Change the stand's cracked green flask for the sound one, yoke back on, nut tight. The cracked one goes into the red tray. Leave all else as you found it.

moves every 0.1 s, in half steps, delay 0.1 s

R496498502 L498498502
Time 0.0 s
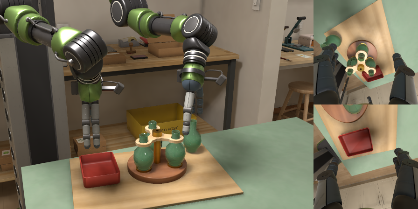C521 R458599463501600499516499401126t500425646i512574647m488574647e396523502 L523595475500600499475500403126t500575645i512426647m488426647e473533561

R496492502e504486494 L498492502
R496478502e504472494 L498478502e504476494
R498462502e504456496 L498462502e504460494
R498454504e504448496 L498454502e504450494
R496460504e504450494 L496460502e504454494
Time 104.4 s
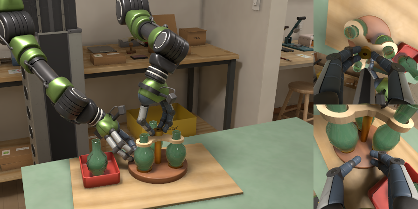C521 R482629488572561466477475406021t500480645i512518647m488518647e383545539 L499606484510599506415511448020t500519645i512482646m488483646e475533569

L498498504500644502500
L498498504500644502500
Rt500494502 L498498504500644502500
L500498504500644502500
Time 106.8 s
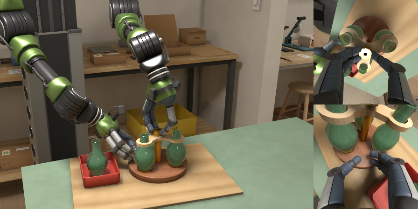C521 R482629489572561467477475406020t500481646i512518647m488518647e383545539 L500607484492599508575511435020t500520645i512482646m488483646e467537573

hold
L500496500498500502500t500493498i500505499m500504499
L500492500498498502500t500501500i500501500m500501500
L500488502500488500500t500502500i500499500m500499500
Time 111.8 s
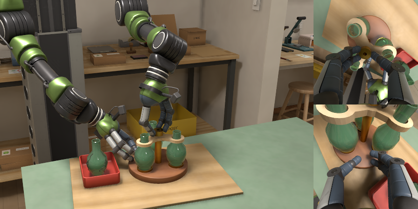C521 R482629489572561466477475406020t500481646i512518647m488518647e383545539 L499607484508599508426511434021t500519645i512481646m488482646e475533570

L498498504500644502500m500508497
L500498502500644502500
L500498502502644502500
L500498502502644502500
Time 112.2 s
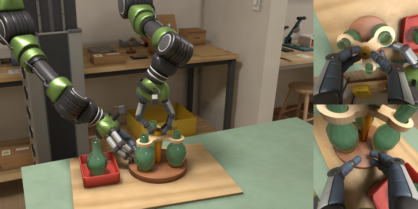C521 R482629489572561466477475406020t500481646i512518647m488518647e383545539 L500607485511599499401511508020t500519645i512481646m488482646e479526560

Rt500495501 L500498502500644500500
L500498502500644500500
Rt500494501 L500498502500644500500
Rt500494502 L500498502502644500500
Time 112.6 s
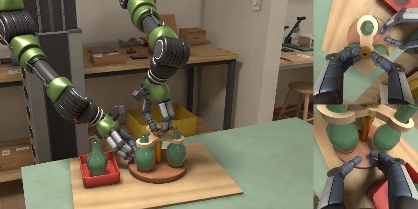C521 R482629489572561466477475406019t500482645i512518647m488518647e383545539 L500607485506599491437511577020t500519645i512481646m488483645e479517551

L500498502502644498500
L500498500500644498500
L500498502500644498500
Rt500494502 L500498502500644498500
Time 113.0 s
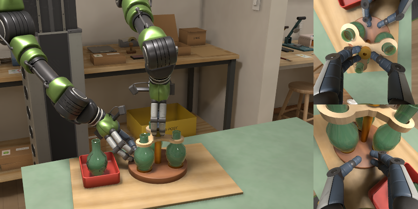C521 R482629488572561466477475406020t500481645i512518647m488518647e383545539 L500607484497599489512512599020t500519644i512481646m488483645e476517550

L500498502500646498500
L500498502500646496500
Rt500493502 L500498502500646496500
L500498502498644496500
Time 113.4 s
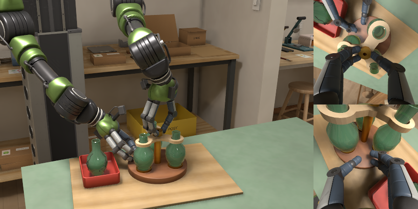C521 R482629489572561467477475406019t500481645i512518647m488518647e382545539 L500607484490599493580512559020t500519644i512481646m488482646e470526558

L498498502498644498500
L498498500498644498500
L498500500498644498500
Rt500493503 L500498500496620498500
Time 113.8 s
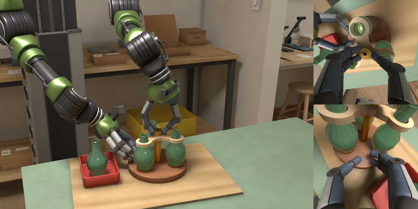C521 R482629489572561467477475406020t500481645i512518647m488518647e382545539 L500607484488599503598512482020t500519645i512481646m488483645e468534568

L500498500496576498500
hold
hold
Lt500489497i500509497m500505499
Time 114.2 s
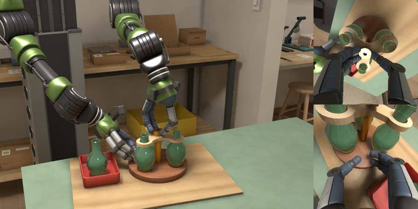C521 R482629489572561467477475406020t500481646i512518647m488518647e383545539 L500607484492599507576511436020t500519644i512481646m488483645e467537573

L500498500500502500500t500491498m500504499
Rt500494502 Li500508498
hold
L500498502t500493498i500506498m500503499
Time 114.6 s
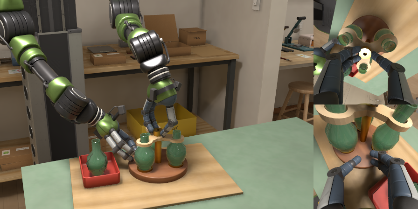C521 R482629489572561467477475406020t500481646i512518647m488518647e383545539 L500607484492599507575511435021t500519645i512481646m488483646e467537573

Rt500494501 L500496502t500498499i500502499m500501499
L500494502500498500500t500501500i500500499m500499500
L500488502500486500500t500502500i500498500m500498500
L500484504500468500500t500500499i500499500m500499500
L500486504500434502500t500501500i500498500m500498500
L500494504500402502500t500503500i500497500m500497500
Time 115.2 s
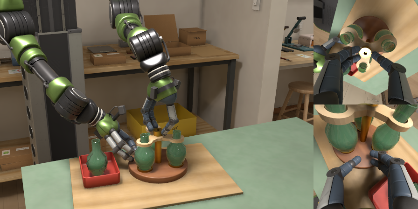C521 R482629489572561466477475406020t500481645i512518647m488518647e383545539 L500605484492599506579511440025t500522645i512479646m488481646e467537573

L500498504502378500500
Rt500494502 L502498502502368498500
L502498502502364498500m500498500
L502498504500364498500t500501500
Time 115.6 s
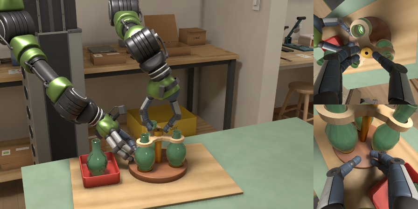C521 R482629489572561466477475406020t500481645i512518647m488518647e383545539 L500605484488599501599512496030t500524645i512477646m488478646e468533567

L500498504502364498500i500499500m500498500
L500498504502364498500
L500498504502364500500
Rt500495502 L500498504502364500500
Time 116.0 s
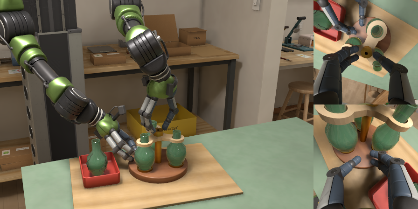C521 R482629488572561466477475406020t500480645i512518647m488518647e383545539 L500605485491599492574512566032t500525645i512476646m488476646e470526558

L498498504502364500500
L498498504502364500500
L498498504502364500500
L498498502502364500500
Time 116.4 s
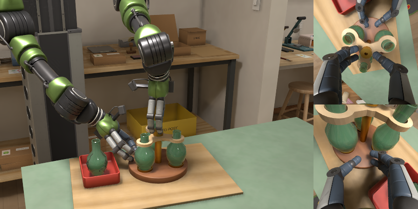C521 R482629489572561466477475406020t500481645i512518647m488518647e383545539 L500605485499599489507511599033t500525645i512476646m488476646e475519551

L496498502502364502500
L498498500502364502500
L498498500502364502500
L498498500500364502500
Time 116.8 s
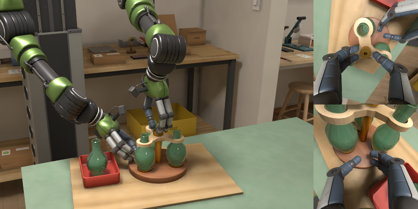C521 R482629489572561466477475406020t500481645i512518647m488518647e383545539 L499605484507599492436511576033t500525645i512476646m488476646e479518552

L498498500500364502500
L498500502500364502500
L498500500500364502500
L498500500500364502500
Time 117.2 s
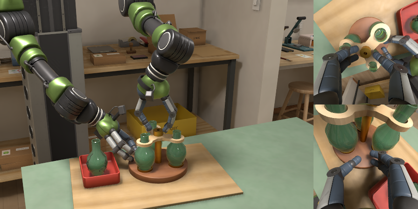C521 R482629489572561466477475406020t500481645i512518647m488518647e383545539 L500604484511599499401511510033t500525645i512476646m488476646e479526560

L498498498500364500500
L500498498500364500500
L500498498500364500500
L500500500500370502500
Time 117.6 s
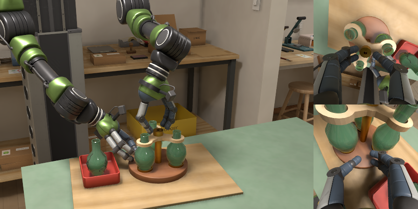C521 R482629489572561466477475406020t500481645i512518647m488518647e383545539 L500604484508599507423511438033t500525645i512476646m488476646e475533569

L500506498498394502500
L500510498498424500500t500496500i500503500m500503500
L500512498498458500500t500495500i500509500m500509500
L500512500i500504500
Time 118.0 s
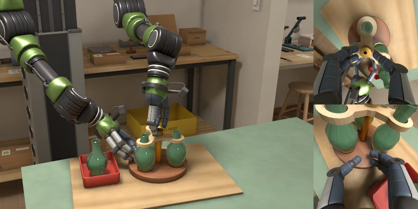C521 R482629489572561466477475406020t500481645i512518647m488518647e383545539 L500605484502599510478511403030t500524645i512477646m488477646e471537575

Lt500495500i500504500m500504500
L498504502500498500500t500495500i500499500m500498500
Lt500498499i500502499m500502499
Lt500494497i500507498m500507498
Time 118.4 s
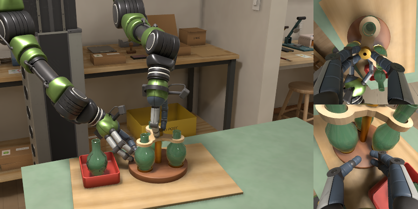C521 R482629489572561466477475406020t500481645i512518647m488518647e383545539 L500606484501599510483510402023t500519646i512479647m488480646e471537575

Lt500489496i500511497m500512497
Lt500489496m500510497
Lt500488496i500511497m500510497
hold
L498500500500524500500t500490496i500509497m500509497
L498500502500566500500t500488496i500510497m500510497
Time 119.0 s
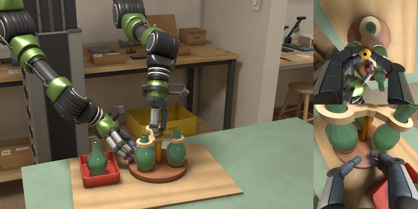C521 R482629489572561466477475406020t500481645i512518647m488518647e383545539 L500607484501599510483510402020t500519645i512481646m488483646e471537575

L496500502500606500500
Rt500494502 L496500504500630500500t500490496i500508497m500508497
L496500504498640500500i500509497
L496500504498644502500
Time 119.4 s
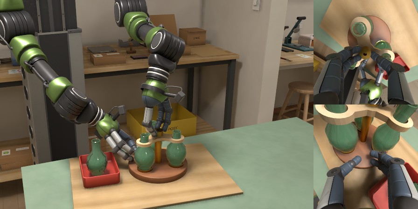C521 R482629489572561466477475406020t500481645i512518647m488518647e383545539 L500607484506599509440511421020t500519645i512481646m488483646e474535571

L498500504498644502500t500488496i500510497m500509497
L498500504500644502500
L498500504500642502500
L498498504500642502500
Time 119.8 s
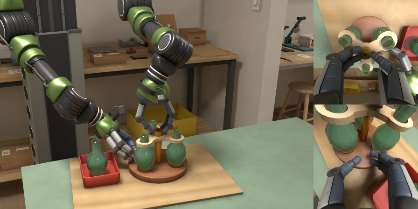C521 R482629489572561466477475406020t500481646i512518647m488518647e383545539 L500607484511599501401511489020t500519644i512481646m488483646e478528563

L500498504500642502500
L500498504500642502500
L500498502502644500500
L500498502502644500500
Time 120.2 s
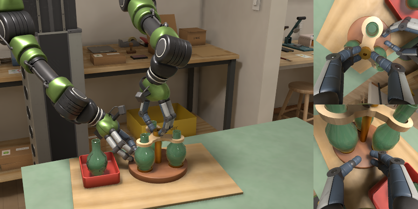C521 R482629489572561466477475406020t500481645i512518647m488518647e383545539 L500607485508599492423511563019t500519644i512481646m488483646e480519553

L502498502500644500500
L502498502500644500500
L502498502500644498500
L502498500500644498500
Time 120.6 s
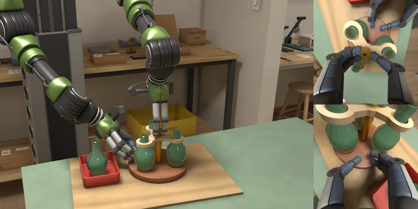C521 R482629488572561466477475406020t500481645i512518647m488518647e383545539 L500607485499599489493511599019t500518644i512481646m488483646e477516549

L500498500498644498500
L500500500498644498500
L500500500498644498500
Rt500493502 L500498498498644498500
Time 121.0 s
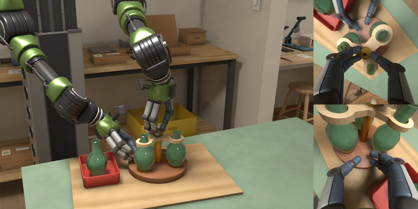C521 R482629489572561467477475406020t500481645i512518647m488518647e382545539 L500607485491599492567512574019t500519644i512482646m488483646e471524556

L500498498498644498500
L500498498498644498500
L500498498496644498500
L498498498496644500500
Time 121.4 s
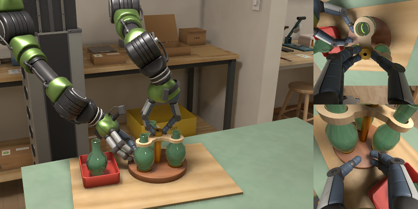C521 R482629489572561467477475406020t500481645i512518647m488518647e382545539 L500607484488599501599512503019t500519645i512482646m488483646e468532565

L500498498494620498500
L500498498494578498500
hold
hold
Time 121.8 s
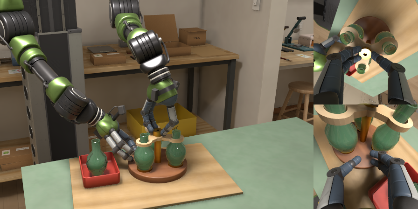C521 R482629489572561467477475406020t500481646i512518647m488518647e383545539 L500607484491599508578512439019t500519645i512482646m488483646e467537573

hold
hold
L502496498t500491497i500507498m500507498
L500492500500498500500t500497499i500502499m500502499
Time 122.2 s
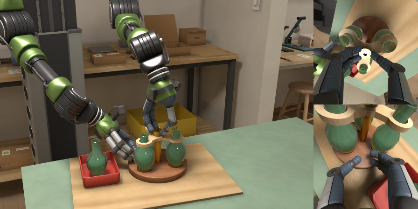C521 R482629489572561466477475406020t500481646i512518647m488518647e383545539 L500607484492599507575511434020t500519645i512482646m488483646e467537574

Rt500494502 L500486500500486500500t500501500i500499500m500499500
L500482500500468500500
L500484502500434502500t500501500i500499500m500499500
L500494504500402502500t500503500i500497500m500496500
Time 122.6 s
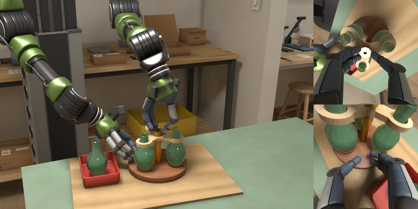C521 R482629489572561466477475406020t500481646i512518647m488518647e383545539 L500605484491599506581511443022t500520645i512481646m488482646e467537574

L500498504500378500500t500504500i500495500m500494500
L500500504502368498500t500504500
L502498504502364498500
L502498502502362498500
